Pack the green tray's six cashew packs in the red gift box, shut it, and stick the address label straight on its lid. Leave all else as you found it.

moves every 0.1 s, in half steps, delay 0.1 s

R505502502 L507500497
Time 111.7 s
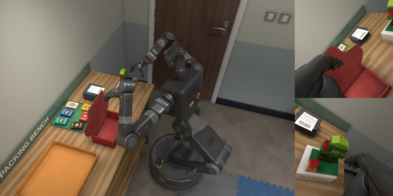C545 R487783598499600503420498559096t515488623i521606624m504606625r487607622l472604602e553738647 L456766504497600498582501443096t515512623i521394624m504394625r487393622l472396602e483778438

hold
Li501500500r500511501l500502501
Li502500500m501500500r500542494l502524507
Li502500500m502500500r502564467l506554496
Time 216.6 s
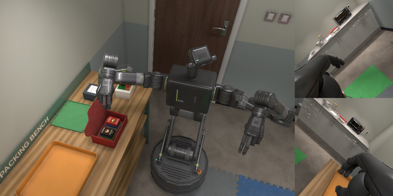C545 R456717454497598479484479404027t515526624i524567625m506567625r490540566l478539560e449733529 L614725402492598480546521586096t515512623i524394624m506394625r490460566l479461560e693740448

hold
B501500499
B502502495
B504505488
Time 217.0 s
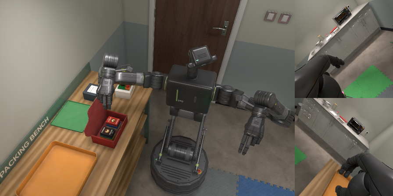C545 R456717454497598479484479404027t515526624i524567625m506567625r490540566l478539560e449733529 L613724402492598480546521586096t515512623i524394624m506394625r490460566l479461560e693740448

B506508480
B509510472
B511513464
B513516457
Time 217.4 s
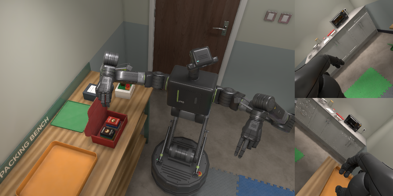C545 R454717458496598479478479405027t515526624i524567625m506567625r490540566l478539560e451733532 L608724396490598481552522583096t515512623i524394624m506394625r490460566l479461560e690740440

B516519451
B518521445
B520523438
B522524433
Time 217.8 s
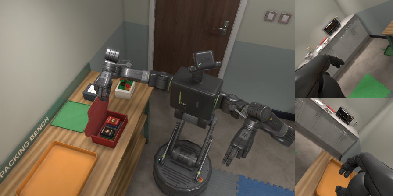C545 R450717469493598480464479409027t515526624i524567625m506567625r490540566l478539560e458733542 L593724385488598482563521574096t515512623i524394624m506394625r490460566l479461560e682740417

B524526427
B525528423
B526529420
B527530417
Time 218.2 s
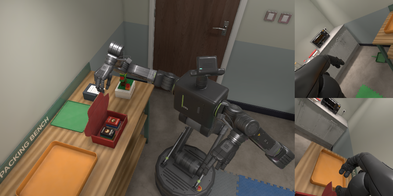C545 R446717486489598482446479419027t515526624i524567625m506567625r490540566l478539560e469733555 L568724373484598485578521559096t515512623i524394624m506394625r490460566l479461560e663740387

B529531414
R497506503502500499500 B528535408
B528536406
R526490541 B529534408
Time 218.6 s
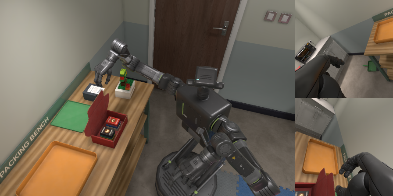C545 R444719500486598488427481434027t515526624i524567625m506567625r490540566l478539560e487734569 L535727361483598491590519539096t515512623i524394624m506394625r490460566l479461560e633739357

B528530413
B528528415
B529528416
B529528420
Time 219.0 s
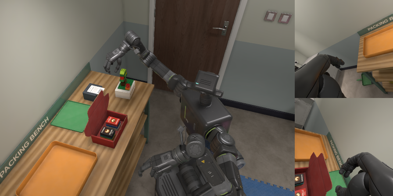C545 R453717525482598490413479455027t515526624i524567625m506567625r490540566l478539560e511735578 L506725367479598495597521514096t515512623i524394624m506394625r490460566l479461560e594738334

B527528423
B525527426
B521525433
B519524439
